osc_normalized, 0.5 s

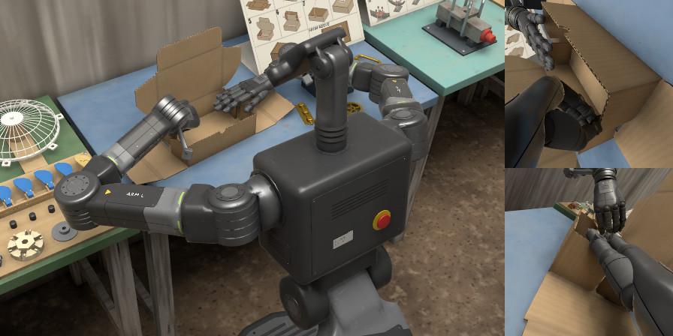R 542 -121 8, -14 48 -86, -3 87 49, 31, tips 58 103 75, 27 143 97, 4 154 102, -18 145 98, -40 124 83. L 552 102 58, 64 20 -74, -10 98 17, 0, tips 21 -42 124, 20 -54 125, 4 -50 124, -11 -41 118, -28 -50 110. Base. Camera -655 684 1211, 59 -41 -69, -55 -84 3

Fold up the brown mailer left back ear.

[0.002, -0.001, -0.002, 0.000, 0.000, 0.000, 0.37, -0.013, 0.001, -0.006, 0.000, 0.000, 0.000, 0.000, 0.000, 0.000, 0.000, 0.000, 0.000, -0.001, -0.007, -0.002, -0.002, 0.007, 0.002, -0.026, -0.002, 0.002, 1.00, -0.011, 0.002, 0.006, 0.000, 0.000, 0.000, 0.003, -0.006, 0.000, 0.006, 0.003, -0.005, 0.000, 0.000, 0.000, 0.000, 0.000, 0.000]
